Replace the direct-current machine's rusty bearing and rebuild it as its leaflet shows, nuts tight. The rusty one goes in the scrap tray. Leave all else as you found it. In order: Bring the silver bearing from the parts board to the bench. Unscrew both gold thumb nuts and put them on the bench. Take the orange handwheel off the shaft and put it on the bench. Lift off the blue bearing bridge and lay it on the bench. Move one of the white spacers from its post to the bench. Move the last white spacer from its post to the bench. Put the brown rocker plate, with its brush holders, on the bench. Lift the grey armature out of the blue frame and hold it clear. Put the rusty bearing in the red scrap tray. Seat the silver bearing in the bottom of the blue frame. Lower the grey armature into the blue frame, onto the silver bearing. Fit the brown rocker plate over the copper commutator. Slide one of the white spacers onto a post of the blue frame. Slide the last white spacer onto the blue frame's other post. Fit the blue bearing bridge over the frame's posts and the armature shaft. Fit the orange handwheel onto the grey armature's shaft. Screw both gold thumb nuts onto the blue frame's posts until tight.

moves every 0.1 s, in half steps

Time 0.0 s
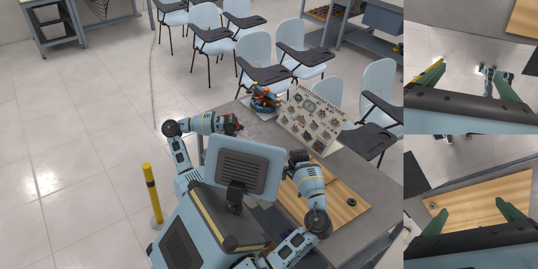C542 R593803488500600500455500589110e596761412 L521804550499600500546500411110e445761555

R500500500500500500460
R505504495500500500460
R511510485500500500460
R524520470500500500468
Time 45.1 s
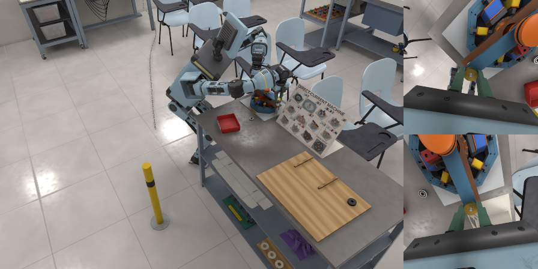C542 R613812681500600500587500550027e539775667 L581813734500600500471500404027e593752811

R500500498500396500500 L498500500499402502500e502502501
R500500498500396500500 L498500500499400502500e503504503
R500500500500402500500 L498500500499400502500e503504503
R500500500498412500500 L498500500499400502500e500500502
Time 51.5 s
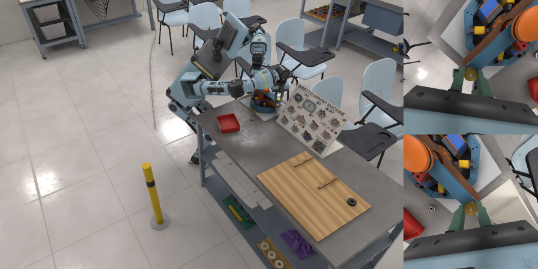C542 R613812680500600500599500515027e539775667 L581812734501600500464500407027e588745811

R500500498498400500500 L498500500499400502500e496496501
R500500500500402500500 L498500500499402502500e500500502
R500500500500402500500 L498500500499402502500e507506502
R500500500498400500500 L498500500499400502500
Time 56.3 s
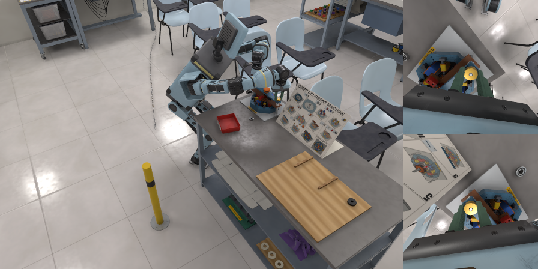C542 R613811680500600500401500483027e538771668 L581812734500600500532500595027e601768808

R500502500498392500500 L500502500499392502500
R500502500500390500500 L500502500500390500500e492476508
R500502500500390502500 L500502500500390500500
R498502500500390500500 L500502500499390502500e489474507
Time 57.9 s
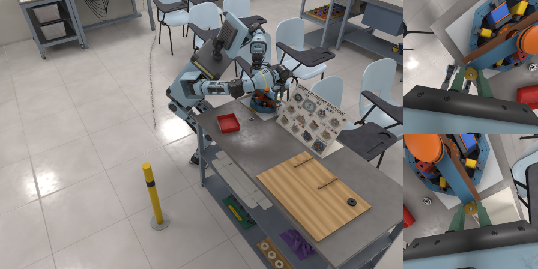C542 R613811680500600500595500532027e539775668 L581812735500600500484500401027e588745811

R500502498500400500500 L500502500498400500500
R500502498499400502500 L500502500499400502500e500500502
R500502498500400500500 L500502500499400502500
R500502500500404500500 L500502500498404500500e492490500
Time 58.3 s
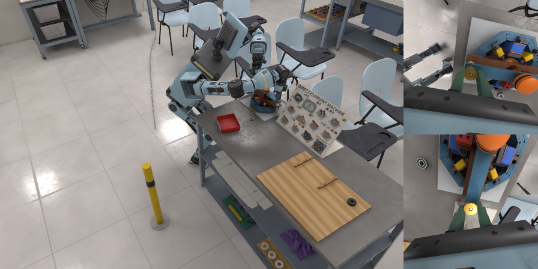C542 R613811680500600500546499589027e539776667 L581812735500600500556500417027e587744811

R500502500498412500500 L498502500500410500500e506508501
R500502500498426500500 L500502500500420500500e521526503
R500502500500458500500 L500502500500452500500
hold
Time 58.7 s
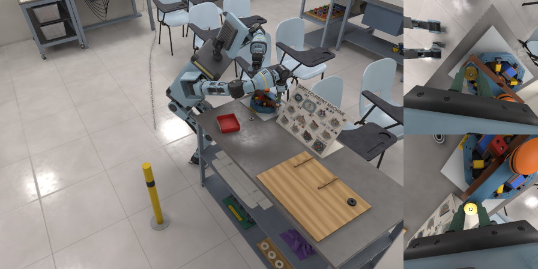C542 R613811680500600501504499600027e539776667 L581812735500600500588500452027e589746811

R500502500498498500500
hold
R500502500500506500510 L500502500500506500510e509512502
R500502500500530500500 L498502500500530500500e527538502
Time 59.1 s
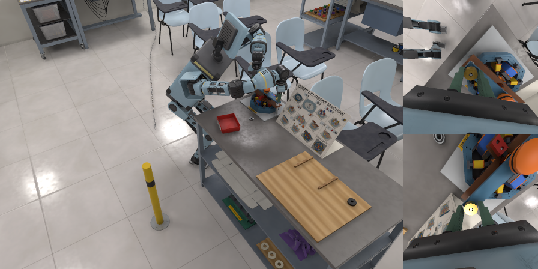C542 R613811680500600501508499600037e540776667 L581812735500600500586500449036e590747811

R500500500498558500500 L498502500500560500500e543564500
R502498500498584500500 L502500500500586500500e544574496
R500500500500602500500 L502500500500602500500
R500500500500606500500 L502500500500606498500
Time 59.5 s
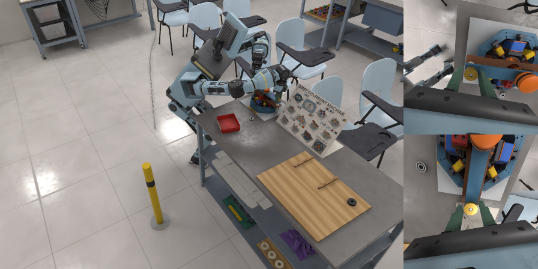C542 R613811680500600500568500574037e540776668 L581812735500600500535500406037e598760810

R500500500500610500500e499492502 L500500500500608498500
R500500500500610500500 L500500500500610500500
R500500500500608498500 L500500500502608500500e507518494
R500498500500606498500 L500500500500606498500e503510497
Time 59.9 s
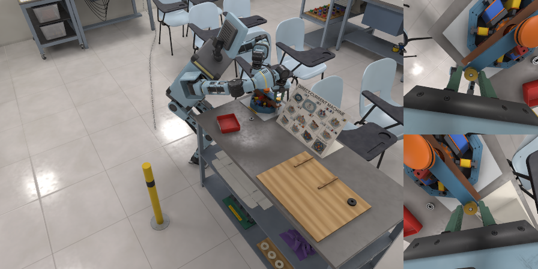C542 R613811680500600500600500499037e539774668 L581812735500600500454500411037e600766809

R500498500500604500500 L498500500500604500500
R500500500500606500500 L500502500502604500500e505516495
R500502500500608500500 L502500500500608498500
R500502500500610498500 L500500500500610498500
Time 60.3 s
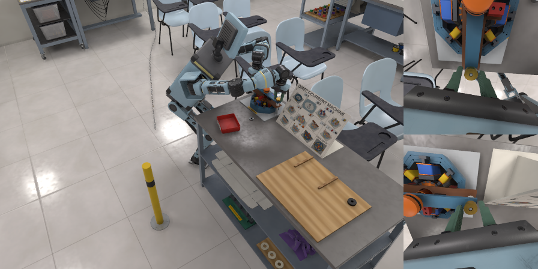C542 R613811680500600500568500426037e539774668 L581812735500600500404500473037e601770808

R500500500500608498500 L500500500500608500500e505520495
R500500500500608500500 L500500500500608500500
R500500500500608500500 L500500500501608498500
R500500500500610500500 L500500500500610498500e504520491
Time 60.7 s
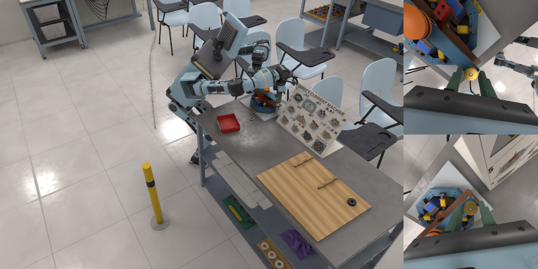C542 R613811680500600500502500400037e539773668 L581812735500600500410500544037e603775807

R500500500500610500500 L500500500500608500500
R500500500500608500500 L500502500500608498500
R500502500500608500500 L500502500500610498500e500516492
R500500500500606498500e496490499 L500500500500608498500e503504495
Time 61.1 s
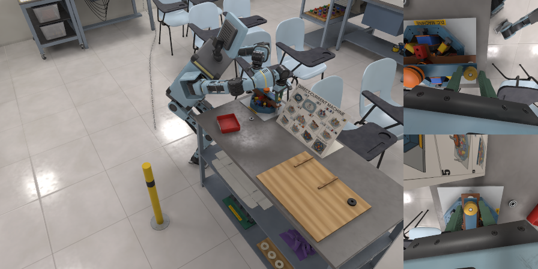C542 R613812680500600500420500440037e539772668 L581812735500600500482500598037e603779805

R500498500500604498500e496492499 L500500500501604498500e499490502
R500496500500606500500 L500500500502604500500e499490502
R500502500500608500500 L500500500500606500500
R500502500500606500500 L500500500500606500500e500502502
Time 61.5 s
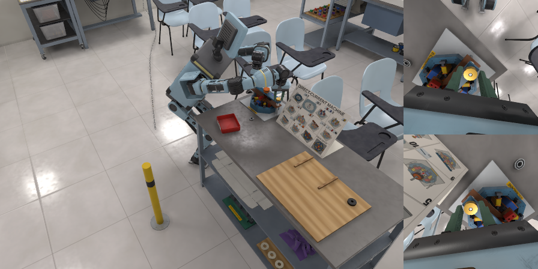C542 R613811680500600500401500516037e538770668 L581812735500600500559500581037e603779805

R500502500500604500500 L500500500500604500500e499492504
R500498500500594500500 L500498500500594498500e496476509
R500500500500578500480 L500500500500578500480e495470512
R500498500500552500500 L500498500500552500500
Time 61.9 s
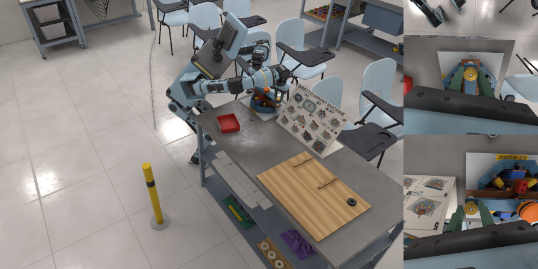C542 R613811680500600500428500570034e538770669 L581812735500600500594500533031e602775807

R498500500500524500500 L500500500500526500500
R500500500500490500500e498492500 L500500500500490500500
R500500500500456500500 L500500500500454500500
R500500500500426500500 L500500500500424500500
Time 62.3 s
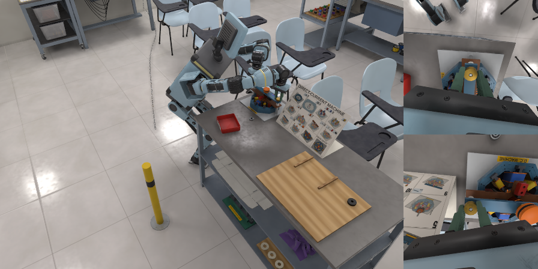C542 R613811680500600500420500561027e538769669 L581812735500600500590500544027e602774807

R500500500500404500500 L500500500500402500500e496480507
R500500500500396500500 L500500500500392500500
R500500500500394502500 L500500500500392500500e494476508
R500500500500394502500 L500500500498392500500
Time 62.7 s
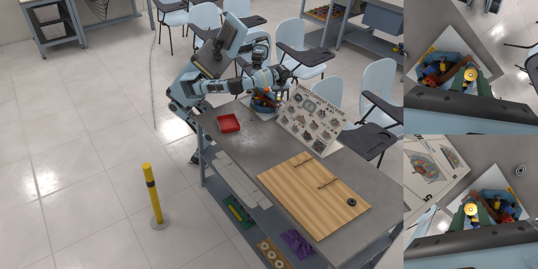C542 R613811680500600500400500495027e538770668 L581812735500600500539500592027e601769808

R500500500500394500500 L500500500499392502500e492474508
R500500500500392500500 L500500500500390502500
R498500500500394502500 L500500500500392500500
R498500500500394502500 L500500502500392500500e490474509
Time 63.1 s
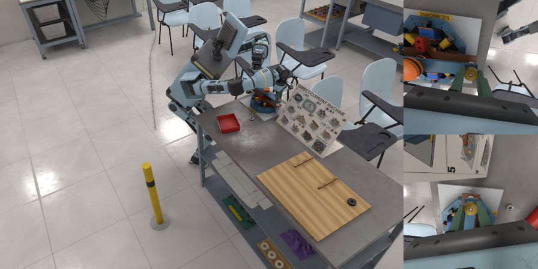C542 R613811680500600500435500424027e539772668 L581812734500600500458500591027e599764809

R498500500500392502500 L500500502500390502500
R498500500500392500500 L500500502500390500500e487470507
R498500500498394500500 L500500502500392500500
R498500500499394502500 L500500502500392502500e487474505
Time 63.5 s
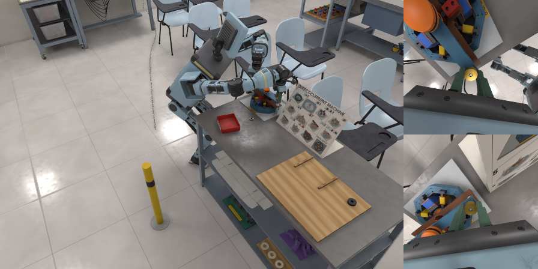C542 R613811680501600500521500402027e539773668 L581812734500600500402500520027e597758810

R498500500499392502500 L500500502500390502500
R498500499500392500500 L500500502500392500500e482470504
R500500498500394500500 L499500502500392500500
R500500498498394500500 L498500500499390502500e480468503
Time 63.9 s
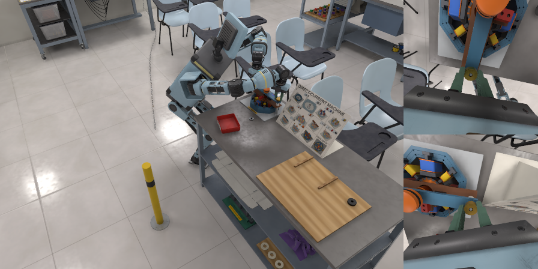C542 R613811681500600500586500449027e539774668 L581812735500600500420500440027e593751811

R500500498498394500500 L500500500500392502500
R500500500500396500500 L500500500500396502500e475468500
R500498500500402502500 L498500500500400500500e482476500
R500498500500400502500 L498500500500408500500e502502501
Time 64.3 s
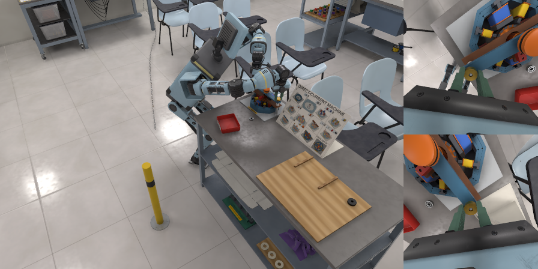C542 R613811680500600500597500524027e539775668 L581812735500600500486500401027e588745811

R500500500500396500500 L500500500500422500500e519524502
R500502500500404500500 L500500500500446502500e521528501
R500500500500422500500 L500500500500476500500
R500494500500440500500 L500496500500486500500e504506501
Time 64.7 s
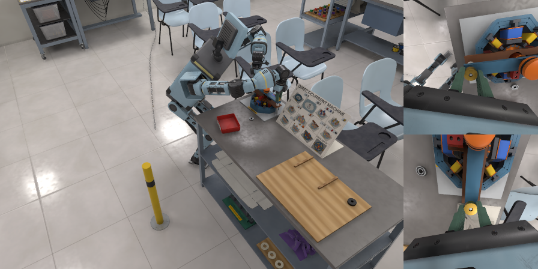C542 R613811680500600500561500579027e540775668 L581812735500600500520500402027e591749811

R500488500500456500500 L498490500500480500500e507510502
R500488500500472500500 L500488500500480500500e507510502
L500494500500490500500
hold
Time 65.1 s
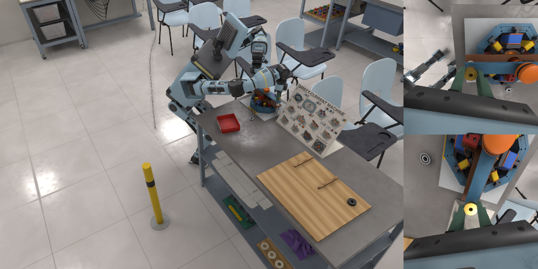C542 R613809680500600500546500589027e540775668 L581810735500600500530500405027e592751811

hold
hold
R500488500 L500488500
R498474500 L498476500e502504501
R493468496 L491472498e507512496
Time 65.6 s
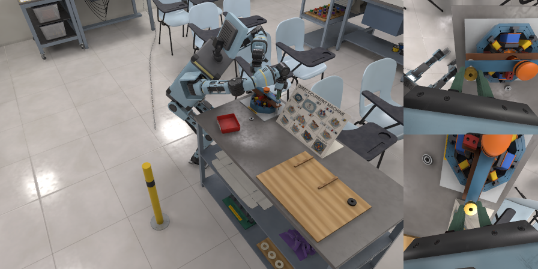C542 R613806680500600501547500588027e540773669 L581807735500600500530500405027e592751811

R485472487 L484482494e509518487
R469492473 L468508485500504500500e513528476
R451518460 L452534479500506500500e518544463
R441542452500500500500 L438552474500508500500
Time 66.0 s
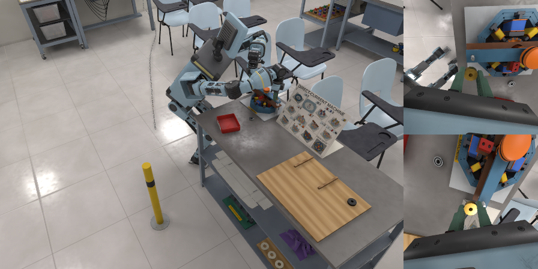C542 R604806674500600500547500588027e534773661 L572810731500600500527500404027e595757806

R439558451 L431560471500510500500
R441568452 L427564470500510500500
R444570456e440534438 L427562470500508502500
R444572456 L425564471500510502500
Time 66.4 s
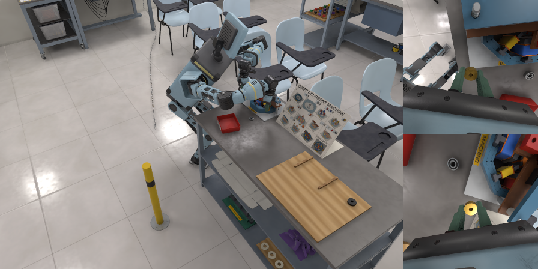C542 R591821663500600500547500588027e521781645 L556824724500600500520501402027e594762794

R445570458 L427562470500510500500
R447570457 L429560472498508500500
R454564462 L438556474498508500500
R467556475 L459552483500506500500e482520459
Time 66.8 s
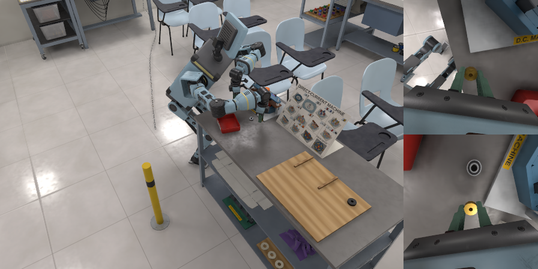C542 R580836655500600500547500588027e508789635 L541837718500600500513500401027e589768780

R485546489 L482542492e491514478
R495534497 L496532499e500514492
R500522500 L500522502e501508498
R500512500 L500512500
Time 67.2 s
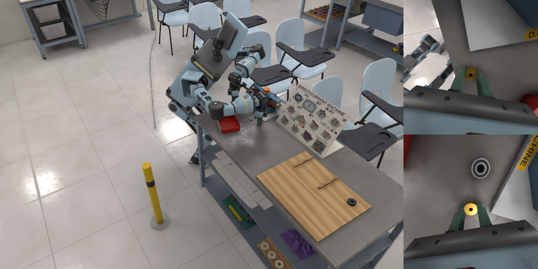C542 R579843654500600500547500588027e505793634 L540843718500600500513500401027e587770777

R500504500500500500513 L500506500500500500513
hold
hold
hold
hold
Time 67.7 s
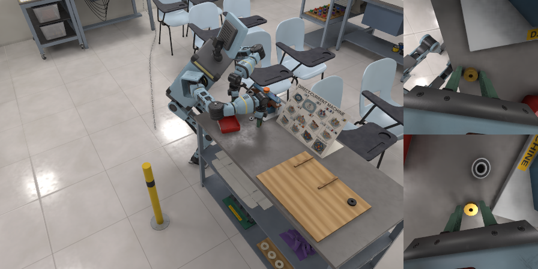C542 R579843654500600500547500588040e505793634 L540844718500600500513500401040e587771776

hold
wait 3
L501500498
hold
hold
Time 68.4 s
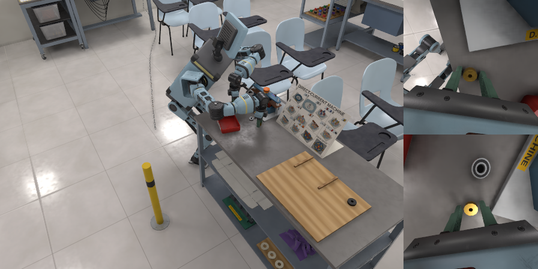C542 R579843654500600500547500588040e505793634 L540844718500600500513500401040e587771776

hold
L498488500
L500474502
L511456503
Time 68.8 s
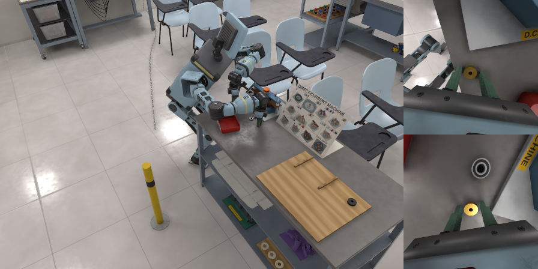C542 R579843654500600500547500588040e505793634 L540841718500600500513500401040e587769777

L527442508
L547436515
L565436521
L572438524
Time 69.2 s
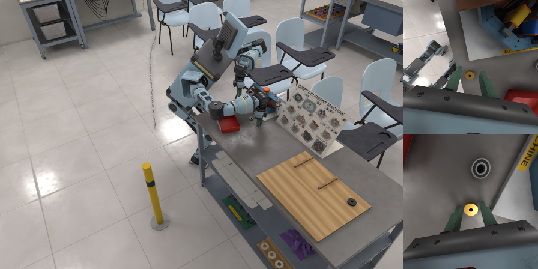C542 R579843654500600500547500588040e505793634 L552826722500600500513500401040e591765786

L573436522e518478557
L574436523e513476554
R500498500 L572438524
R500488500 L576442525
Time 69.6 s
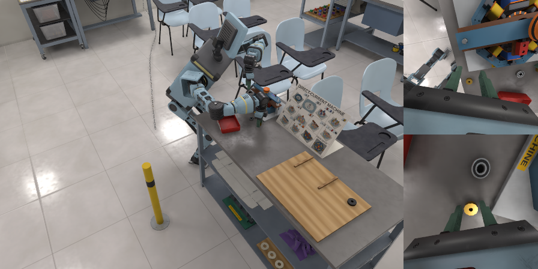C542 R579843654500600500547500588040e505793634 L568812727500600500513500401040e595760798

R500474502 L580448526
R505452513 L587460527
R509436529500500500520 L589474528
R516428550 L593486529
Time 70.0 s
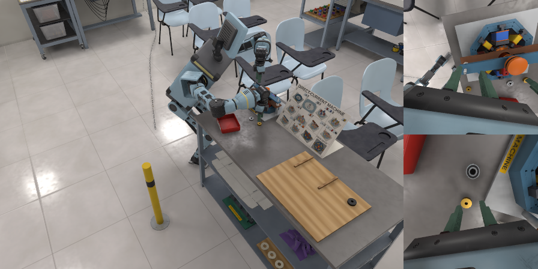C542 R580833657500600500546500589040e507789635 L585805732499600500513500401040e598761808

R522428565e541460527 L594492531500500498500e510508535
R524428572e545456534 L596494530e507506531
R524428574 L596492530e508510523
R524430572e541450544 L593494529e507510519
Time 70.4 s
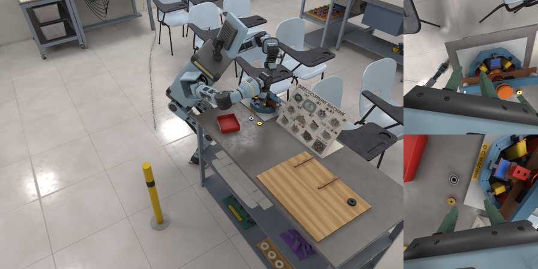C542 R586815674500600500547500589060e517780642 L609803740500600500513500401040e600763815

R524430572e538440548 L593494529
R525436578e540446554 L594494531
R526446582 L594494531
R529458588 L589494528
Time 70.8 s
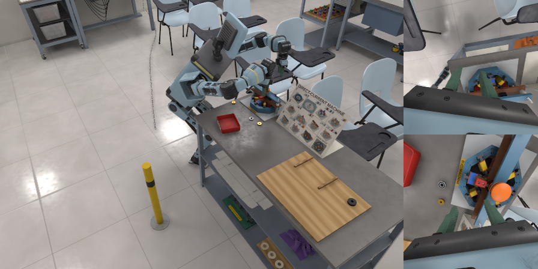C542 R592802692500600500547500589060e526768654 L630801747499600500513500401040e601765816

R529472588 L577496523
R524488574 L553496516
R517498555 L531498509
R509512531 L513498501
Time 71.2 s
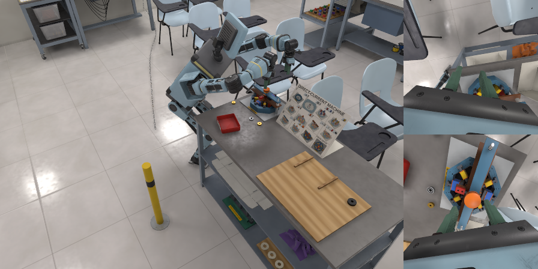C542 R597799707500600500547500589060e535766666 L640801750499600500513500401040e601767813

R502522510 L504500499
R500516500
hold
hold
R500506500
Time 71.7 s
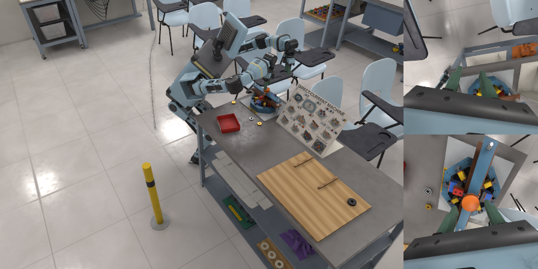C542 R597802707500600500547500589060e535767666 L640801750500600500513500401040e601767813

R500516498
R501526498
R502530500
R500526500
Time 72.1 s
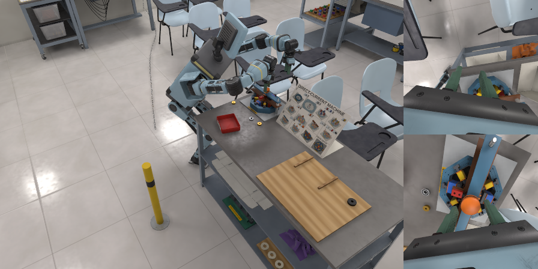C542 R597806707500600500547500589060e535770665 L640801750500600500513500401040e601767813

R498518500
R500510500
hold
R500500500
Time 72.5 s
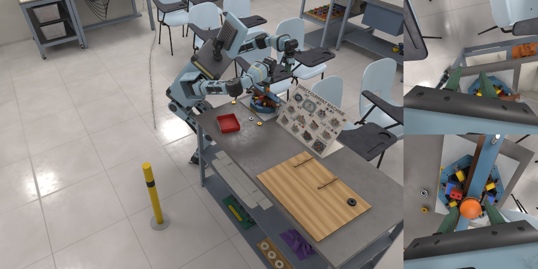C542 R597809707500600500547500588060e536771664 L640801750500600500513500401040e601767813

R500500500500500500473
hold
hold
hold
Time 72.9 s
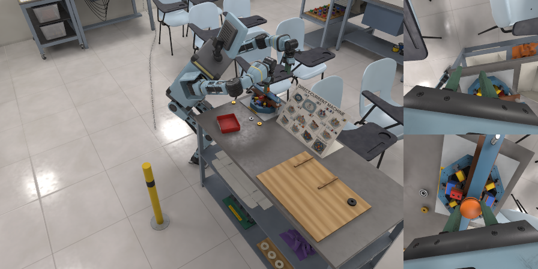C542 R597809707500600500546500589042e536771664 L640801750500600500513500401040e601767813

R500498500
R500486500
R498472500
R491460498e493476504
R484464492e486476495
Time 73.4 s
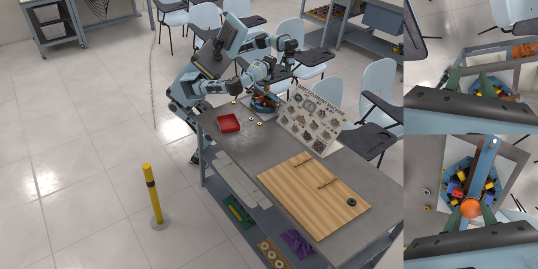C542 R596804707500600500547500589042e535768665 L640801750500600500513500401040e601767813

R464484478e472488470 L500500500
R441510469
R429536461
R424552459
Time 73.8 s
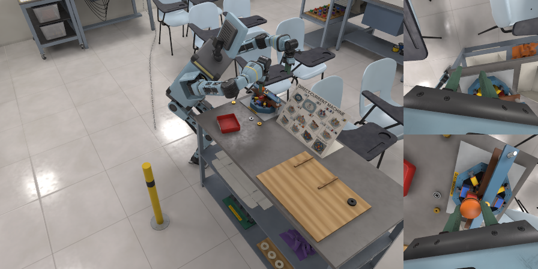C542 R585806701501600500547500589042e526769654 L640801750500600500513500401040e601766813

R425562460
R429566461
R431570463
R436574466e442536454
